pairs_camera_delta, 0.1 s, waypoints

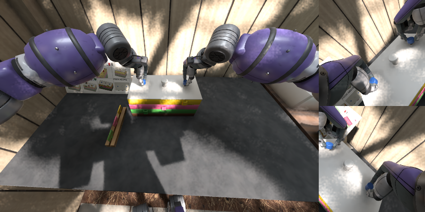R 126 -116 495, 0 63 78, -22 -76 61, 6, tips 15 32 124, 16 61 125, 7 45 63, -10 43 56. L -75 -118 495, 0 63 78, -29 74 -60, 7, tips 16 -31 124, 15 -61 125, 6 -45 63, -10 -43 56. Base. Camera 480, 0 -63 -78

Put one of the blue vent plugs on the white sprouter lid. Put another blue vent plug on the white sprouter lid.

R: position x=+0 y=+4 z=+5 grip=-6 thumb thumb_x=+2 thumb_y=+16 thumb_z=-5 index index_x=+3 index_y=-16 index_z=-6 ring ring_x=+0 ring_y=-1 ring_z=+0 | L: position x=+0 y=+4 z=+5 rotation rx=+0.3 ry=+0.0 rz=-0.1 grip=-7 thumb thumb_x=+2 thumb_y=-16 thumb_z=-5 index index_x=+3 index_y=+16 index_z=-6 middle middle_x=+0 middle_y=+0 middle_z=+0 ring ring_x=+0 ring_y=+1 ring_z=+0
